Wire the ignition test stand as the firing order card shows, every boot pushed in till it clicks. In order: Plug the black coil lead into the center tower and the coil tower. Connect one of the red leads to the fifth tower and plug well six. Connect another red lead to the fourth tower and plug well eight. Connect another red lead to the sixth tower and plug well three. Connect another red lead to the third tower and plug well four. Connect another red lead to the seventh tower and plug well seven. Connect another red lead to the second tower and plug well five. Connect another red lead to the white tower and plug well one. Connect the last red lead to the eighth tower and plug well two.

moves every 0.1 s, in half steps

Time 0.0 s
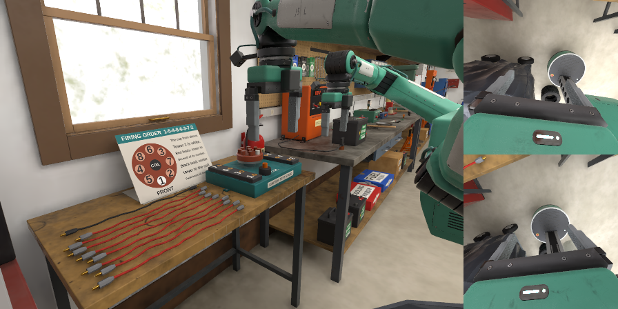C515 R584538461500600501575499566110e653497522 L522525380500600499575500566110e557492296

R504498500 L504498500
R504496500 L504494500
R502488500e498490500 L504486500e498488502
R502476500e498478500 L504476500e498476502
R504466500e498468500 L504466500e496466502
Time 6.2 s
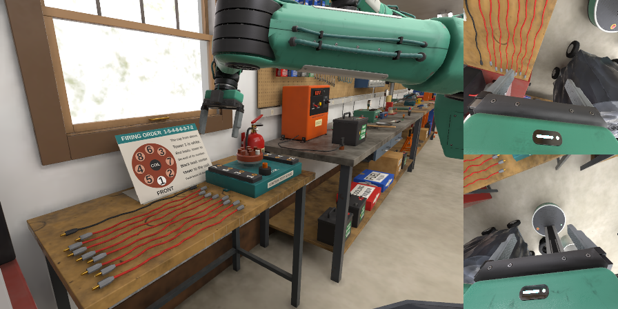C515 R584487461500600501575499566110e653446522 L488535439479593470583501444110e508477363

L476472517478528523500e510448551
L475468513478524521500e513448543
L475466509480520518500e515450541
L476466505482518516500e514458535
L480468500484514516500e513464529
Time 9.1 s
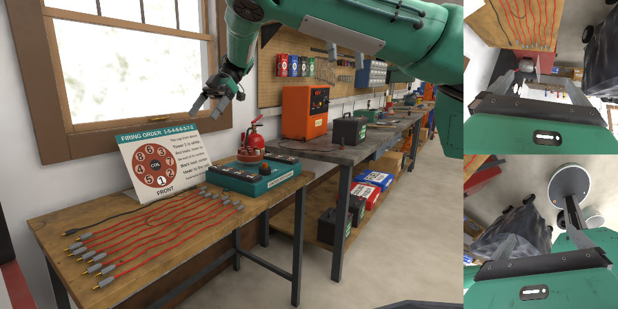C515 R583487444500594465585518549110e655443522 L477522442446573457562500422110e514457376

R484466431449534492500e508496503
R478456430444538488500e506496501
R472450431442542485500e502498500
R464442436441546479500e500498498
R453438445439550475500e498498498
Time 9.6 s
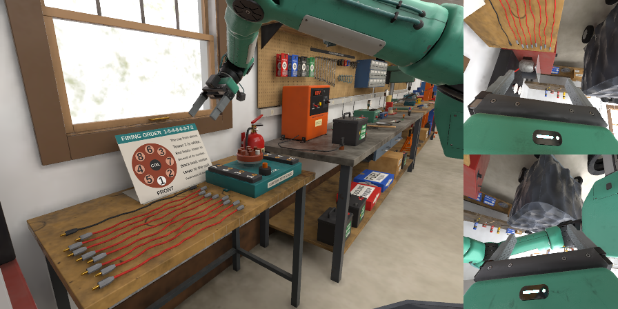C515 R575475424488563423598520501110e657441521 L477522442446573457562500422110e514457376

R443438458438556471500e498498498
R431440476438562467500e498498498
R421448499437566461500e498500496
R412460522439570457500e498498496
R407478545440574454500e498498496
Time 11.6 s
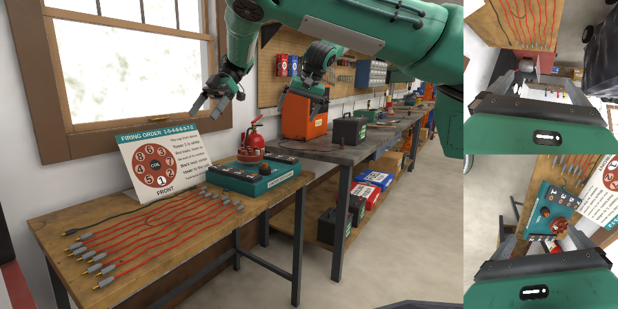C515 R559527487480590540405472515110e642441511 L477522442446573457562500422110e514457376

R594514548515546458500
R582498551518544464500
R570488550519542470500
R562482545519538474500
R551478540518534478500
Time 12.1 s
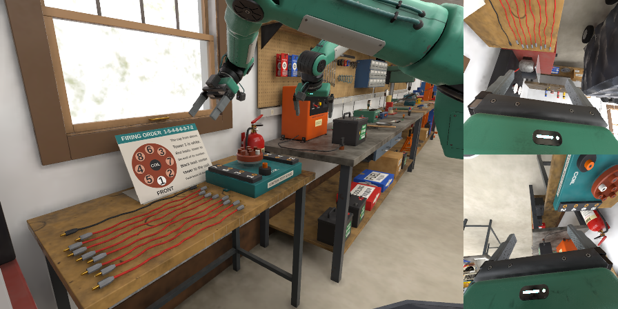C515 R579527500526582551414496550110e640441508 L477522442446573457562500422110e514457376

R544476533516530482500
R537478528514524484500
R528480519511518489500
R522484514507514493500
R515490508506508495500
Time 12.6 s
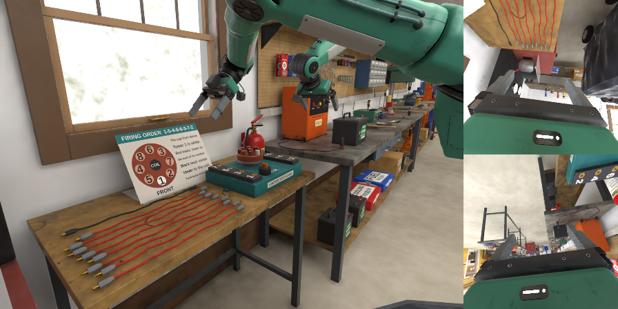C515 R587522507546572552425500566110e640440507 L477522442446573457562500422110e514457376

hold
R504498500
hold
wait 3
R506498499
R506496499
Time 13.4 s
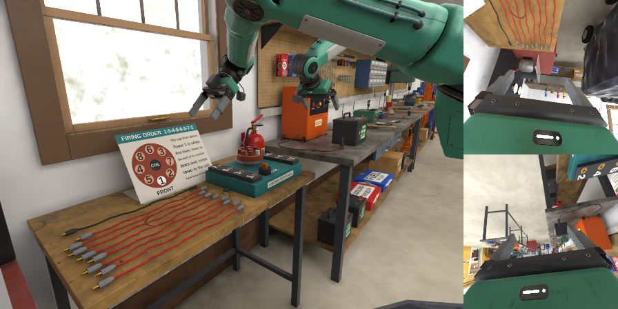C515 R588522508549570552427500568110e639440507 L477522442446573457562500422110e514457376

hold
hold
R502498502500500500460
R486500516500500500460
R467500532500502500460
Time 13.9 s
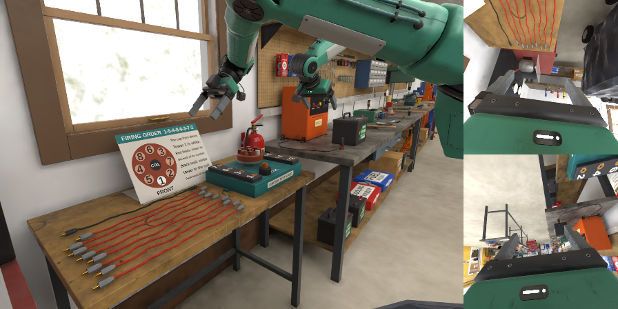C515 R587521509549570552427500568087e639441507 L477522442446573457562500422110e514457376

R456500539500502500460
R454500539500500500476
R456498539
R462498537
R478498521
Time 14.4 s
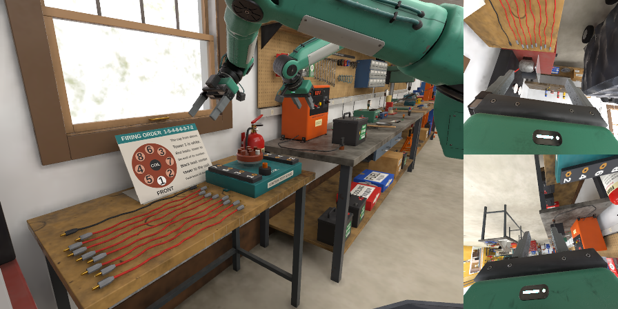C515 R574521520549570551427501569044e633449506 L477522442446573457562500422110e514457376

hold
R504498500
hold
hold
B503503501
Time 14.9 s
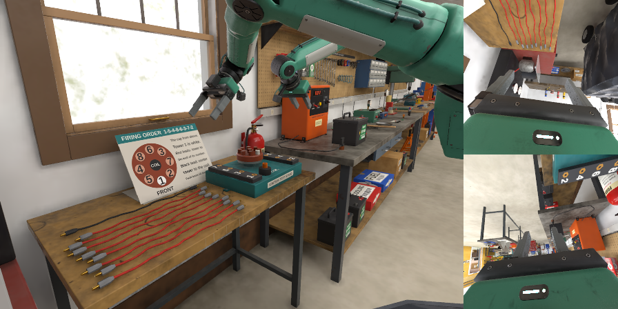C515 R573521520549570552427500569044e632449506 L477522442446573457562500422110e514457376

B510508502
B517513503
B523519504
B529524506
B535529507
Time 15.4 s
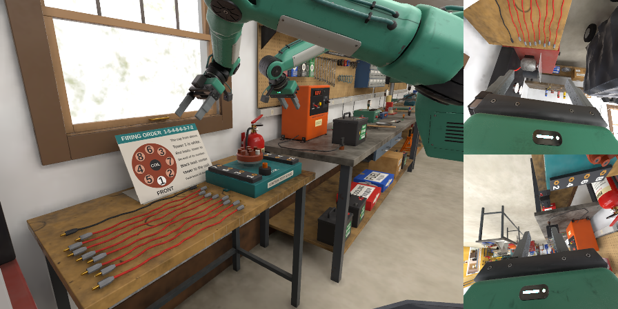C515 R559522522548570552426500567044e618450508 L464522442447572456563500423110e502457376

B540533508
B544536508
B547539509
B549541510
B551543510
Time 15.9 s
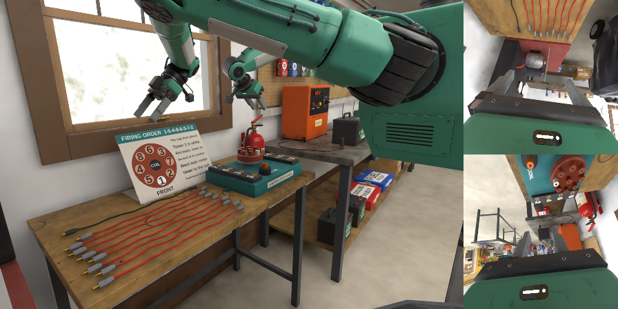C515 R528521522547570554424500565044e583449511 L435522440448572455566500424110e472457375

B552543510
B552543510
B550542510
B548540510
B545537509
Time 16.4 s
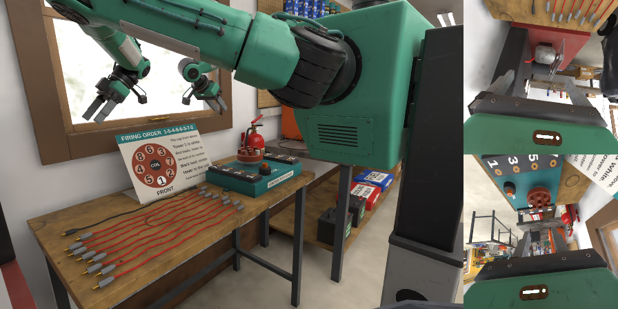C515 R487522522545570556422500562044e544449513 L397522436450573453568500427110e437457372

B541534508
B537530507
B531526506
B525521505
B519515504
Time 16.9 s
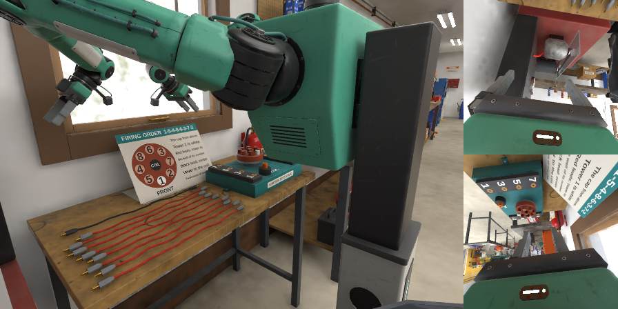C515 R456522521543570557420500560044e517449513 L369522432451573451570500429110e414457370

B512510503
B505504501
hold
hold
hold
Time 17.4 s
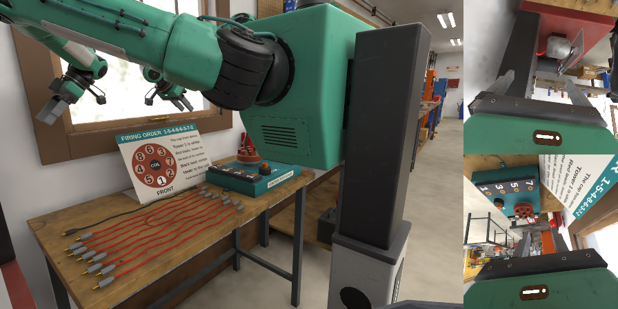C515 R453521521543570557420500560044e513449514 L366521432451572451571500429110e410457370

hold
hold
hold
hold
hold
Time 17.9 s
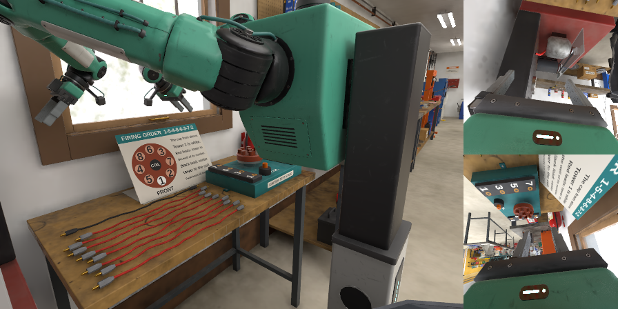C515 R452522521543570557420500560044e512449513 L365522432451573451571500429110e410457370

R506522499 L506520499500500500460
R506550499 L506550499500500500460
R504574502500498500500 L506574499500500500460
R504586502e478548503 L504584500500500502464e488536521
R506602499e474558499 L506598499e489542527
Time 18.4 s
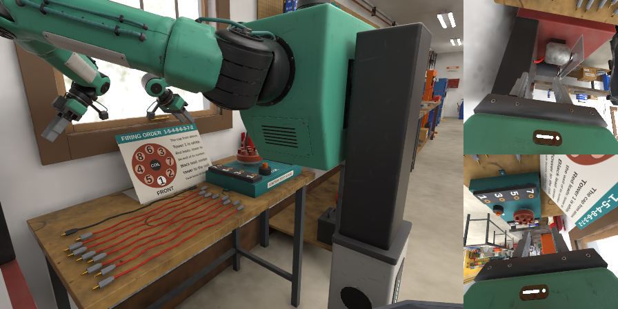C515 R452534521543570557420500559044e509457515 L366534431451573451571500430053e408463372

R506612499e472570499 L508608501e488552532
R506616499 L506616501500500500500e483580524
R504618500e479600510 L502618500e485588524
R502618498e481610508 L502618498
R504618500e487616508 L504614502e494586521
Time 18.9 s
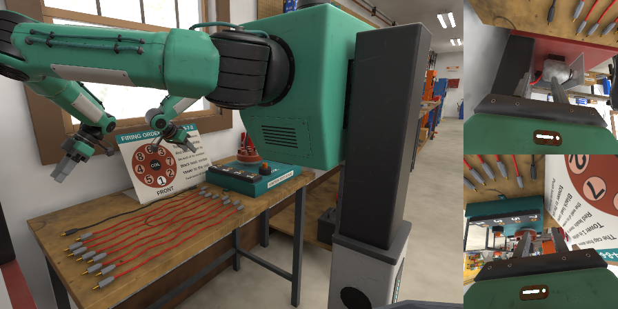C515 R452568521543570557420501560044e503480516 L366568431451572451571500430044e404481378

R506610499e492606501 L504608502e496586521
R506602499e498600496 L504600498
R504586498e499592492 L504584500
R504570500 L504570500
R504548502 L502546502
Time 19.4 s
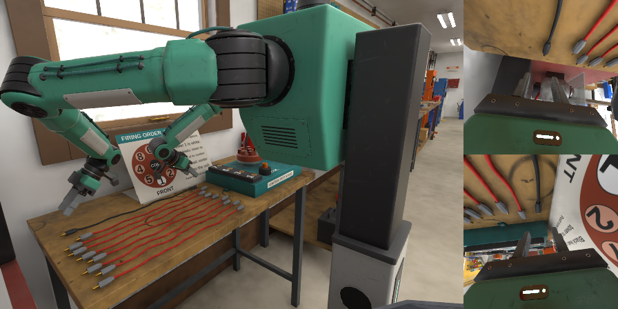C515 R453594521543570557420501560044e503504515 L366594431451572451571500430044e404499384

R504530500e503538494 L504528500
R504516498e506534499 L504514500
R504508502e504526500 L504508500
hold
hold
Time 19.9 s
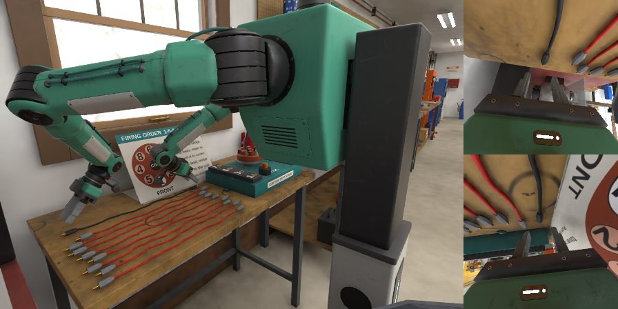C515 R453599521543570557420500559044e504510515 L366599431451572451571500430044e405502385

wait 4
L502496500
hold
hold
hold
R504506502500500502482 L504508500498500500479
R504514502498500502500 L506518501498500502500
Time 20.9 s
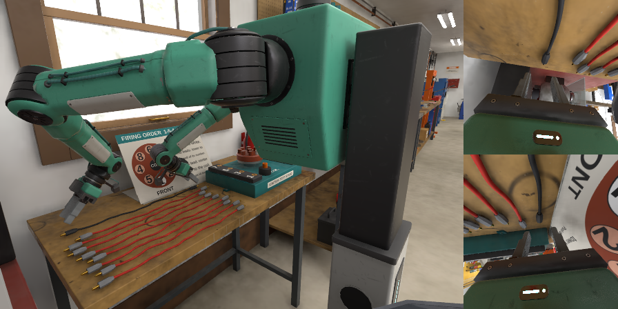C515 R453600521542570557420500559038e504510516 L366599431451572451571500430034e405502386

R502520504 L508526501498498502500
R502522504498498502500 L510530501498498502500
R502524502 L508530501498500502500
R504522500 L506524499e506530513
R504518500 L504518500e506530501
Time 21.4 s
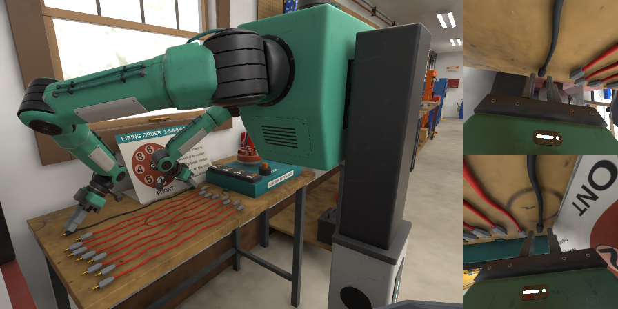C515 R453606521541572557419500559026e504515515 L368607431450570449572500430023e406508389

R504512500 L502512500500500500500e506528499
L502506498
R504502500
hold
R502498502498500500474 L504496502500500500477
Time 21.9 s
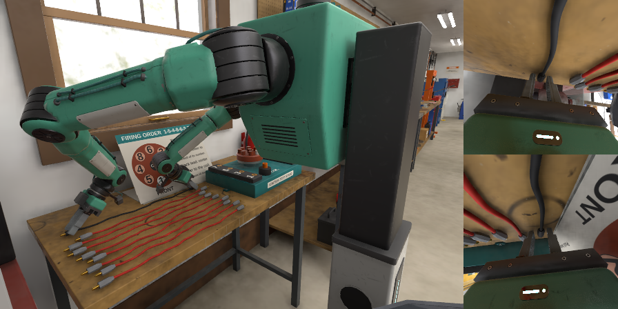C515 R453608521541572557419500559026e504516514 L368610431450570449572500430023e407512388

hold
L502496500
hold
R504498500
R504492500 L504490500
